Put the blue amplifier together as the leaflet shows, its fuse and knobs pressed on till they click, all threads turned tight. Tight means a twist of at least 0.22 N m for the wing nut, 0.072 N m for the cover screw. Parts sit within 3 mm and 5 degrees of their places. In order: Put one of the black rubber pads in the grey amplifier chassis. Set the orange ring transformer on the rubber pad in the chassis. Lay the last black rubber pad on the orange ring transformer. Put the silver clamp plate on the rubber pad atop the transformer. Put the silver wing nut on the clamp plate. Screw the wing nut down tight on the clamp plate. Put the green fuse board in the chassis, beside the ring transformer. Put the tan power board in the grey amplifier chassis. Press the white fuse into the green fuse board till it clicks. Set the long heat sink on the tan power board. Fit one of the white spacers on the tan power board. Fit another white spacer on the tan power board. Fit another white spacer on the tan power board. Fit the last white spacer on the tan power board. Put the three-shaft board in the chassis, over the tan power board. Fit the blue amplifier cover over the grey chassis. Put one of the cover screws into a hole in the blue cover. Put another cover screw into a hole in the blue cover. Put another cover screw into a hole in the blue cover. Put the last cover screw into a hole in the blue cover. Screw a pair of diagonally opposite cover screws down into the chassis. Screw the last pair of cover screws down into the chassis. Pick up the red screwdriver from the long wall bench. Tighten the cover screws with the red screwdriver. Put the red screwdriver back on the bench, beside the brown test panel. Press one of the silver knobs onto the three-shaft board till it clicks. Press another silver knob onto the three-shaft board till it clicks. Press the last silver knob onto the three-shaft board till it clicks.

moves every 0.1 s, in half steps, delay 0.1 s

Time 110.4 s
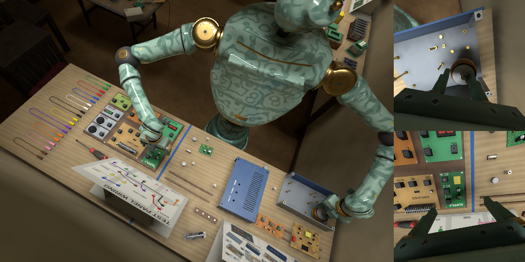C563 R475728335500600500594500467110e447655399 L668743270501600501558500418044e695655327

L475500516
L477498530
L486498532
L499500528
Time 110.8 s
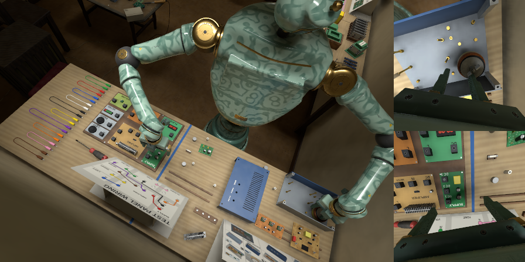C563 R475728335500600500594500467110e447655399 L663743273501600500557500418044e696655328

L524500528
L543500532
L543500522
L532498505
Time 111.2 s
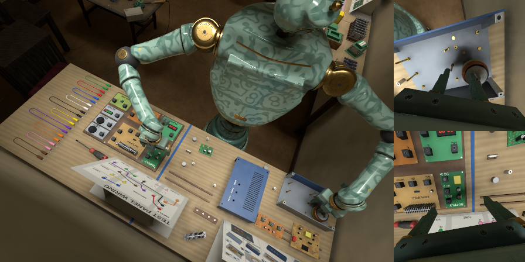C563 R474728335500600500594500467110e447655399 L668743279501600500557500418044e700650332

L523498486
L523498473
L515498472
L508498475
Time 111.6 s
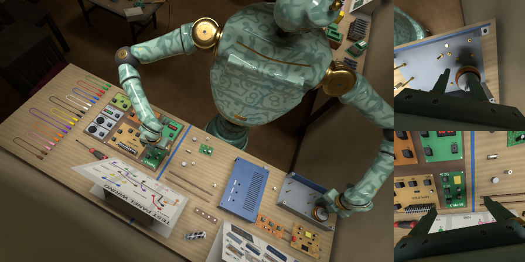C563 R474728335500600500594500467110e447655399 L673743276500600501557500418043e700651331

L508500479
L509500481498496500500
L498498477498476500500
L483498479500452500500
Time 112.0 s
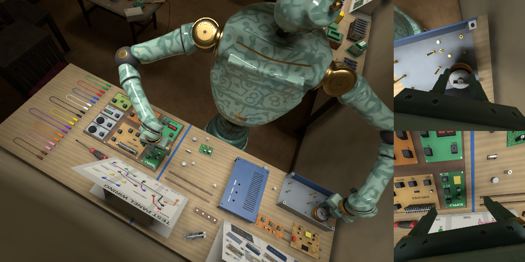C563 R474728335500600500594500467110e447655399 L674743272501600500560500420044e698653329

L484500487500422500500
L493500495500396500500
L500500500500384500500
L502500502500390500500
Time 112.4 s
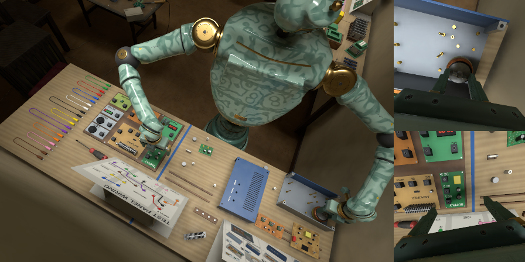C563 R474728335500600500594500467110e447655399 L672743269501600501596500471044e696654328

L500498502500432500500
L500498500500476500500
hold
hold
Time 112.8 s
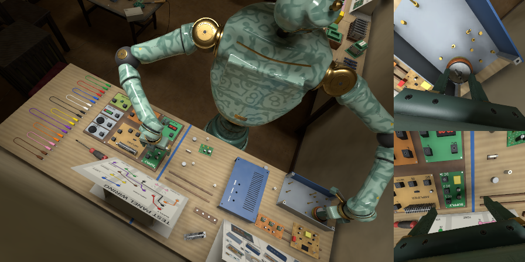C563 R474728335500600500594500467110e447655399 L672743269501600501599499513044e696654328

L500500500500500500460
L500500500500500500460
L500498502498500500471
hold
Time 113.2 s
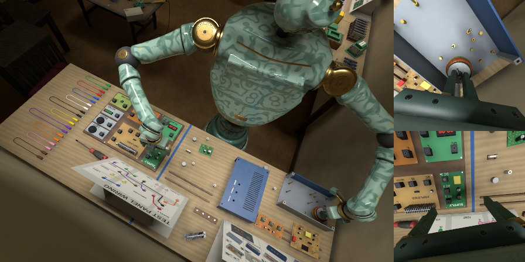C563 R474728335500600500594500467110e447655399 L672743269501600500599499513013e696654328

hold
hold
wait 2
L500498502502506500500
L500498502502528500500
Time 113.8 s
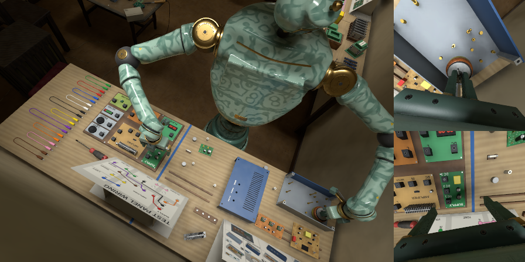C563 R475728335500600500594500467110e447655399 L672743269501600500599499512013e696654328

L500498502500552500500e499494494
L500498502500562500500
L500498502500562500500
L500498502500564498500
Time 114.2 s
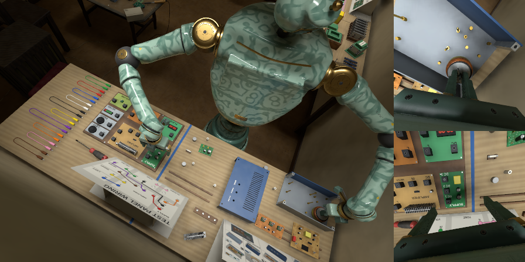C563 R474728335500600500594500467110e447655399 L672743269500600500597500476013e696653328

L500498502500564498500
L500498502500564500500
L500498502500560500500
L500498502500540500500
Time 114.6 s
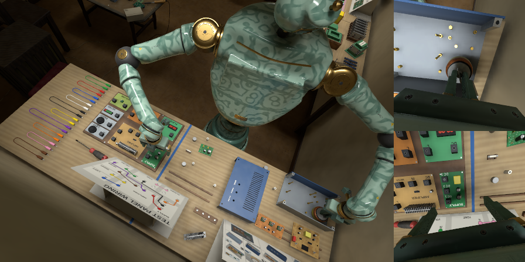C563 R475728335500600500594500467110e447655399 L672743269501600500577500436013e696654328

hold
hold
hold
L500498502500502500515
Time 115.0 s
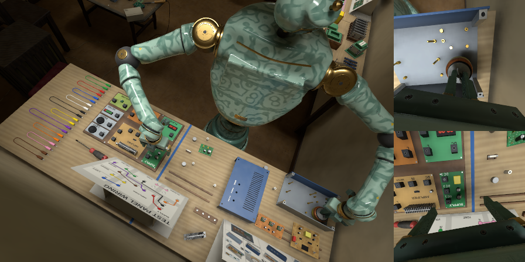C563 R475728335500600500594500467110e447655399 L672743269501600500569500428013e696654328

hold
hold
L500498500500502500500
hold
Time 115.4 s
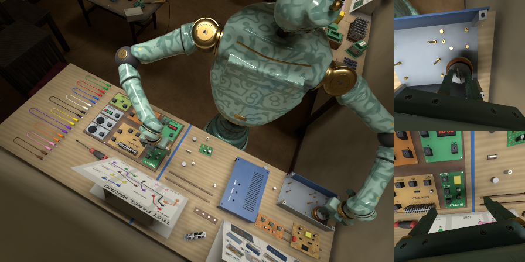C563 R474728335500600500594500467110e447655399 L672743269501600500569500427028e696654328

hold
L500486500
L500464502
L484452511500502500500
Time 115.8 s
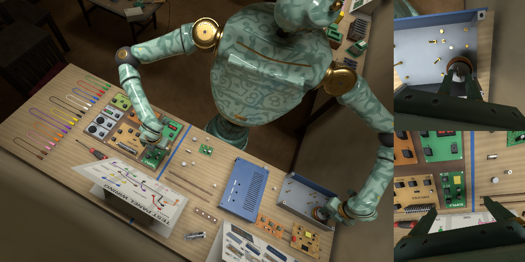C563 R475728335500600500594500467110e447655399 L672740269501600500568499427028e697652328

L455452527500506500500
L428466542502510500500
L414484550502510500500
L410498554502510500500
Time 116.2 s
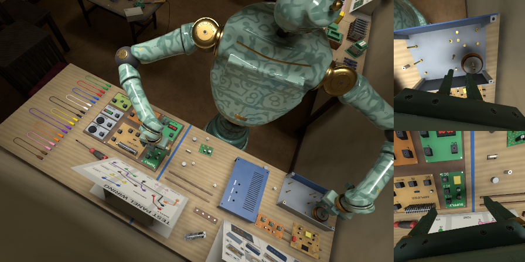C563 R474728335500600500594500467110e447655399 L658733277501600500564499423028e699649329

L410502554500510500500
L410502554500510500500
L410502554502510500500
L410502554502510500500
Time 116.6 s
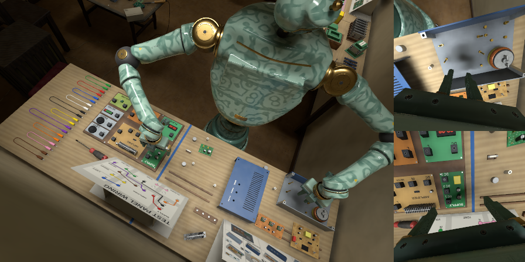C563 R474728335500600500594500467110e447655399 L639733288501600500558499419028e695654327

L410504554502510500500
L410504554502510500500
L410502554500510500500
L410502554500510500500
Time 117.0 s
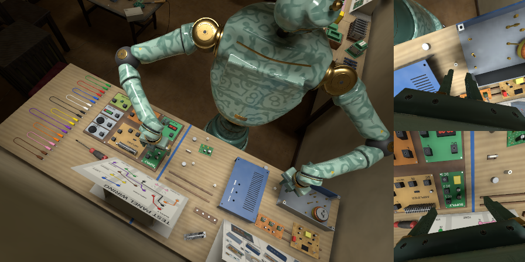C563 R474728335500600500594500467110e447655399 L619734300501600500552499415028e686664322

L412502554500510500500
L410502554502510500500
L410502554502510500500
L410502554500510500500
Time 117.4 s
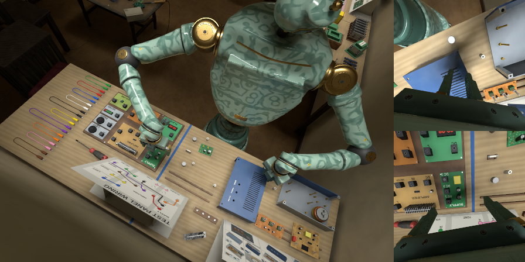C563 R474728335500600500594500467110e447655399 L600734311501600501546500411028e671674317

L410502554500510502500
L411502556500510502500
L412502554500510500500
L410502554502510500500
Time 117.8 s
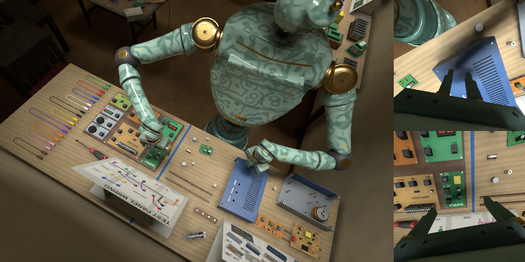C563 R474728335500600500594500467110e447655399 L581735323501600500539499408028e652681313

L410502554502510500500
L410500554500510500500
L412500554500510500500e402518518
L412504554500510502500
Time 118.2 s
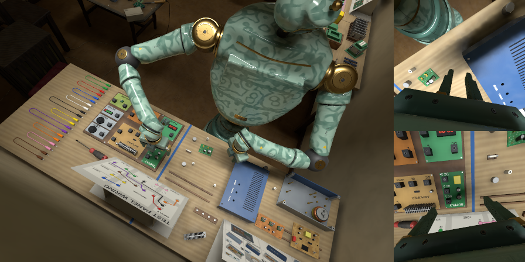C563 R474728335500600500594500467110e447655399 L561735334502600500532500405028e630685315

L412510554500510502500
L421522547500508502500
L437542536502508502500
L461552524502508502500
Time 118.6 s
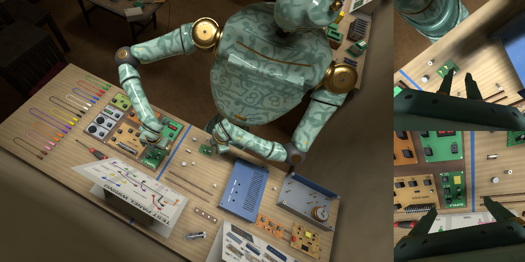C563 R474728335500600500594500467110e447655399 L544741344501600500525500403028e613688322

L482548513500506502500
L495534505
hold
L502504498
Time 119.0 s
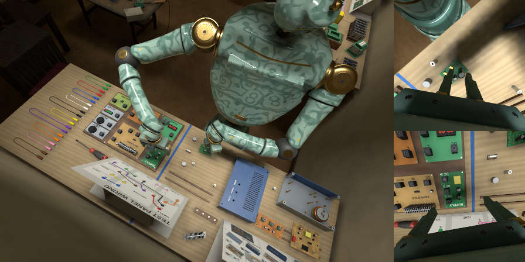C563 R474728335500600500594500467110e447655399 L542748346501600500523500403028e611690326

hold
hold
hold
L497508493
L492516488498500502500
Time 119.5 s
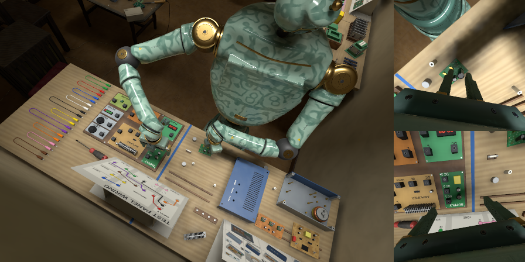C563 R474728335500600500594500467110e447655399 L542748345501600500523500403028e611691327

L493518491
L498518498
L500516500
L500512500
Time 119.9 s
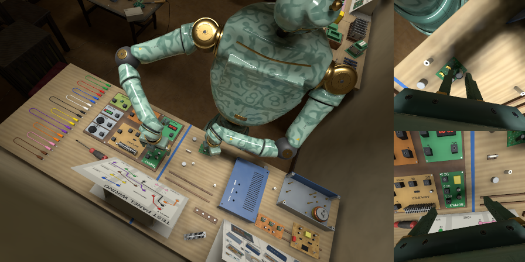C563 R474728335500600500594500467110e447655399 L541752344500600499523499403028e611691328

hold
hold
hold
L502500500500500500472
hold
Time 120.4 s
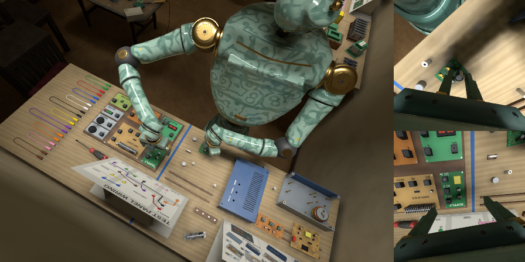C563 R474728335500600500594500467110e447655399 L540753344500600499523499403028e611691328

hold
hold
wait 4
L500494502
L500484502
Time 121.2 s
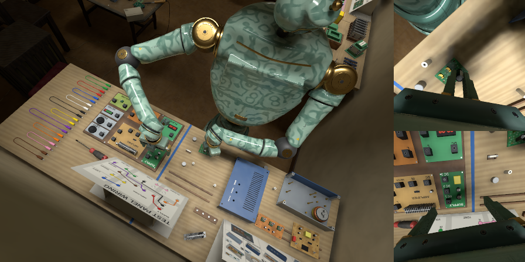C563 R474728335500600500594500467110e447655399 L541753344500600499523499403016e611691328

L500464500
L502444500
L513426496
L528416489500502500500
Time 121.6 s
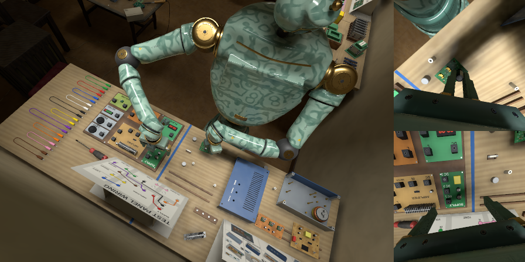C563 R474728335500600500594500467110e447655399 L542742344499600499523499403016e612689324

L552426479500504498500
L577452466e564480456
L590474461500502498500e587488466
L597490458500502498500e598490474
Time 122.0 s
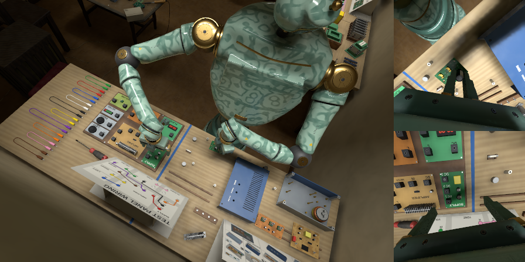C563 R474728335500600500594500467110e447655399 L556731337499600499521499402016e625684315

L598496458500504498500e603490481
L598498458e607486490
L598498458e608482498
L598498458500502500500
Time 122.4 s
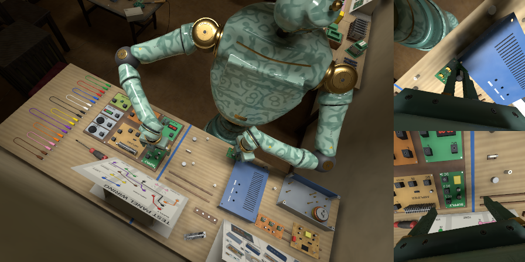C563 R474728335500600500594500467110e447655399 L577730328500600499519499402016e647682313

L600498458500504500500
L599498456
L598498458500502498500
L596498460
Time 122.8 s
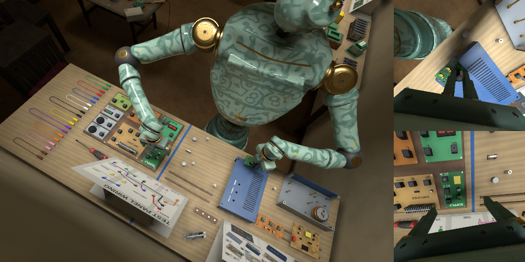C563 R474728335500600500594500467110e447655399 L598730319500600500517500401016e671674316

L597498458498502500500
L597498458498504500500
L598496458
L598496458
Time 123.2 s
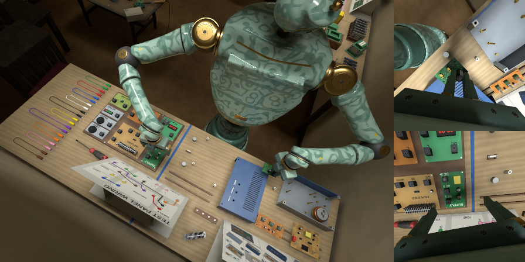C563 R475728335500600500594500467110e447655399 L619729310500600499515499401016e689662323

L597498458500502500500
L597498458
L597496458500502500500
L597496458498504500500
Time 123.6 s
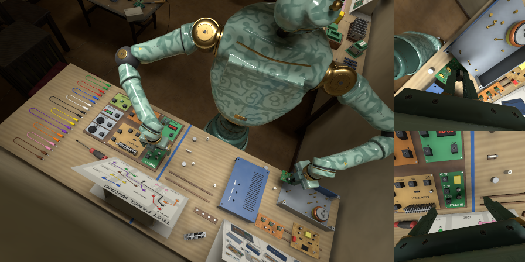C563 R474728335500600500594500467110e447655399 L640729301500600500513500401016e700648331

L597496458
L598496460
L598496458500502498500
L597496458500504498500
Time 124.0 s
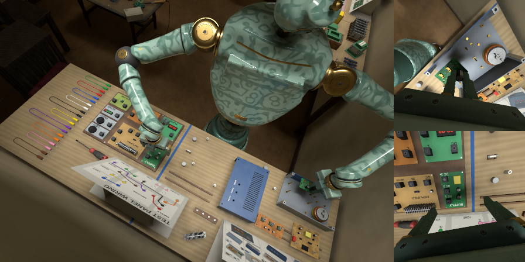C563 R474728335500600500594500467110e447655399 L661728292500600499512499401016e705637336

L595502457
L594510459498502500500
L578530469498502500500
L548556482
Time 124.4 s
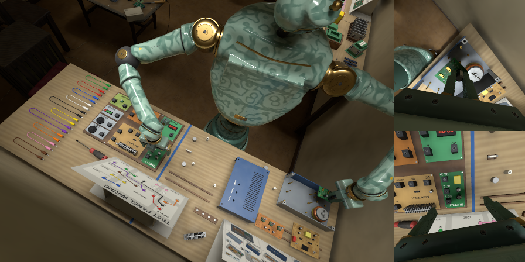C563 R475728335500600500594500467110e447655399 L680731283500600499510499400016e706635338

L520566491
L505556497
L498536502
L498516502
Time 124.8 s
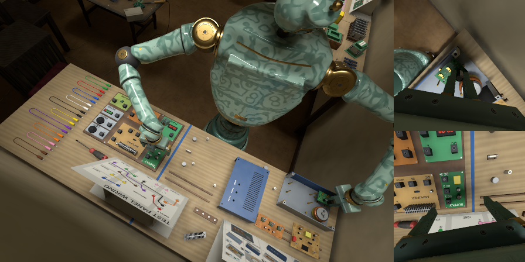C563 R475728335500600500594500467110e447655399 L682743282500600499510499400016e704643335

L500502502500502500500
hold
hold
L500506502502498500500
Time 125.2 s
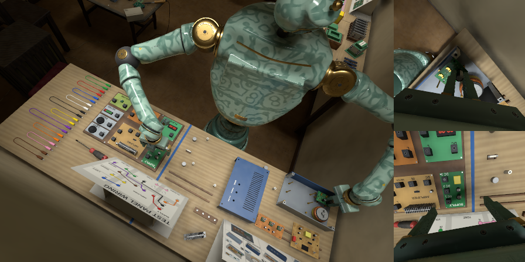C563 R474728335500600500594500467110e447655399 L682743282500600499509499400016e704643335

L501510504
L501512504
L500510502500500502500
L500508502
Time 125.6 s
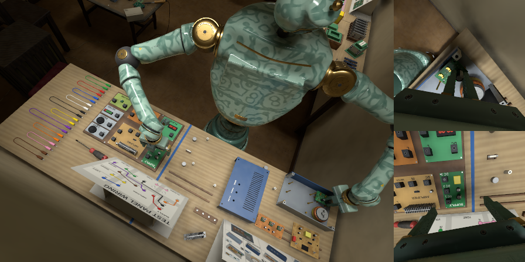C563 R475728335500600500594500467110e447655399 L682746283499600500510500400016e703645335

L500506500
L500506500
L500506500
hold
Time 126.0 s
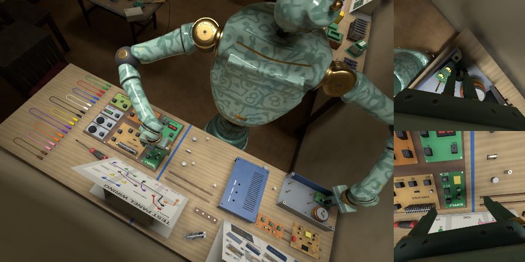C563 R475728335500600500594500467110e447655399 L683747283499600500510500400016e703646335

hold
hold
L500504502
L500508502
L500510500
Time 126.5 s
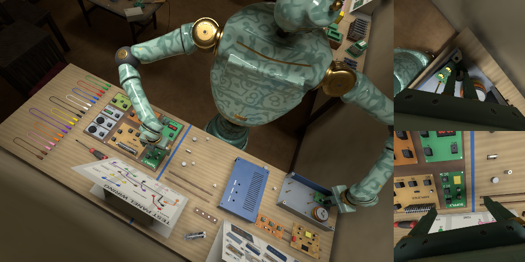C563 R474728335500600500594500467110e447655399 L682749283499600500510500400016e703646334

L500508500
hold
L500502502500500500500
hold
hold
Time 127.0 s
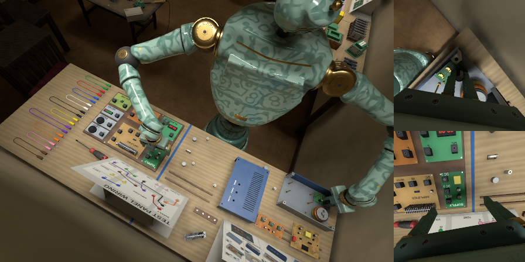C563 R474728335500600500594500467110e447655399 L682749283499600500510500400016e702647334

L500502502500500500513
hold
hold
hold
hold
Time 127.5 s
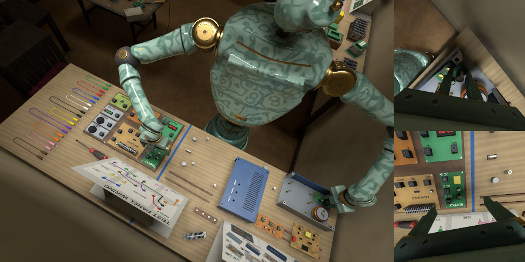C563 R475728335500600500594500467110e447655399 L682750283500600500510500400029e702647334

hold
L500486500
L500462500
L495436493500504500500
L485420481500510500500
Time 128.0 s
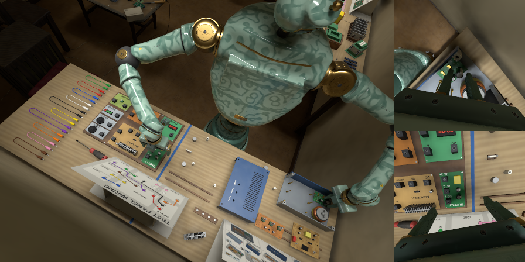C563 R475728335500600500594500467110e447655399 L682742282500600500509500400029e704643335

L468434462502516500500
L448464438502524500500
L432492421500528500500
L427504417500528500500
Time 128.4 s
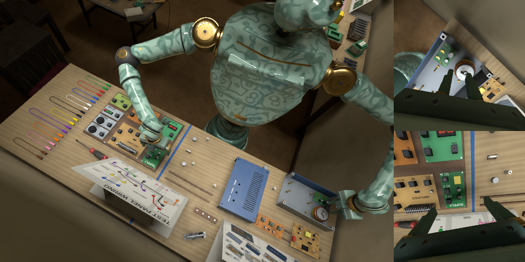C563 R475728335500600500594500467110e447655399 L672733270499600501492500400029e700648330

L427508417500528500500
L429512417500528500500
L436526424498528498500
L448546438498526498500
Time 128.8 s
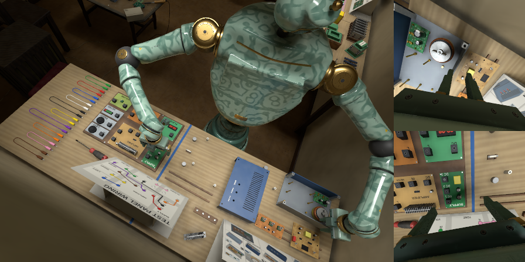C563 R474728335500600500594500467110e447655399 L657736253500600501472501404029e683660316

L464556459498522500500
L481554481498516500500
L495538493498510498500
L500518498
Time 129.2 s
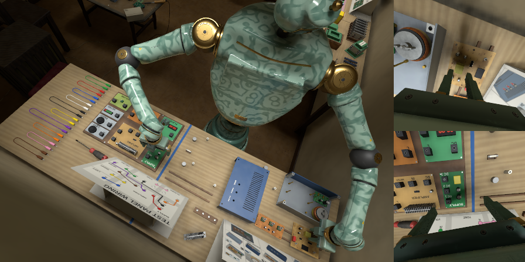C563 R475728335500600500594500467110e447655399 L652747247500600502460502408029e671667311

L500504500498502500500
hold
hold
L502514500491500503500e513500508
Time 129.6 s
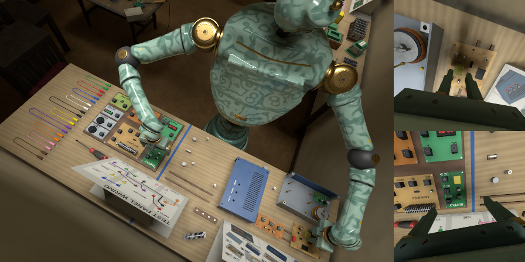C563 R474728335500600500594500467110e447655399 L652747247500600501459501409029e671667311

L502528500485500507500e522504516
L502530500485502507500
L502522500487502506500
L502516500489500504500
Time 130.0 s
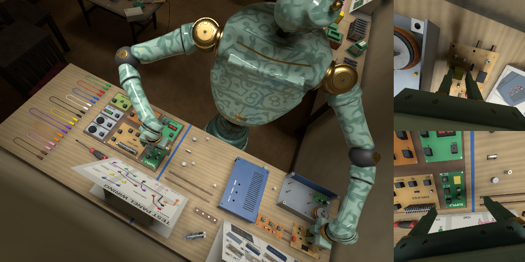C563 R475728335500600500594500467110e447655399 L652753247496600491458490410029e675668315

L500512500491500505500
hold
hold
hold
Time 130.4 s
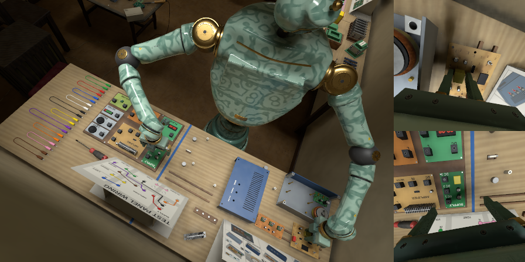C563 R474728335500600500594500467110e447655399 L652755247494599487458486410029e676669316

L500500502500500500471
hold
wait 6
L500494500
L500482500
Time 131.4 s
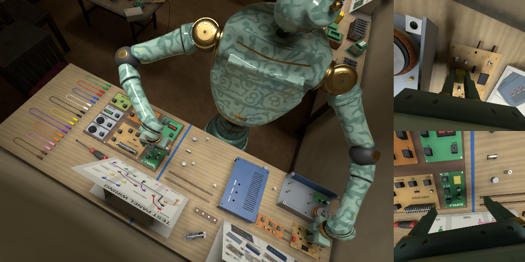C563 R474728335500600500594500467110e447655399 L652755247494599487458486410021e676669316

L500462500
L502440502
L499420506
L500404512502502500500
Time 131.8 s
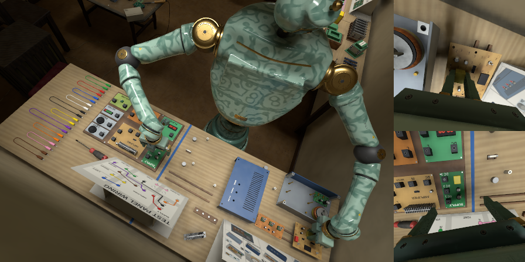C563 R474728335500600500594500467110e447655399 L652745247494599487458486410021e682663317

L500414536504502499500
L501444575507502497500
L503474602509504495500
L503492612511504496500
